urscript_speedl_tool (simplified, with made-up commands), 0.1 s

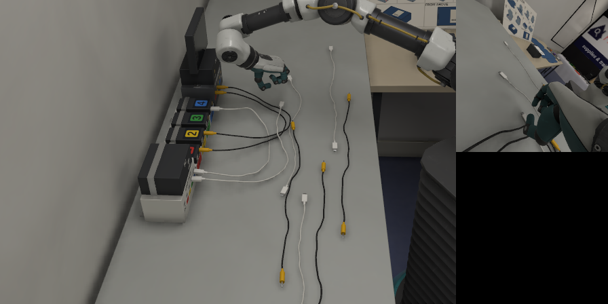R 67 905 1458, 16 99 5, 92 -17 35, 8, tips 18 31 106, 18 64 108, 6 43 74, -10 40 66, -21 39 60. Base. Camera 1815, -5 62 79, 100 8 0

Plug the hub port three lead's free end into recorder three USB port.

speedl(in_tool([-0.101, -0.006, 0.050, 0.35, -0.03, 1.00]), a=5)
rq_move(234)
set_thumb([0.000, 0.000, 0.000])
set_index([0.000, 0.000, 0.000])
set_middle([0.000, 0.000, 0.000])
set_ring([0.000, 0.000, 0.000])
set_little([0.000, 0.000, 0.000])
set_base([0.000, 0.000, 0.00])
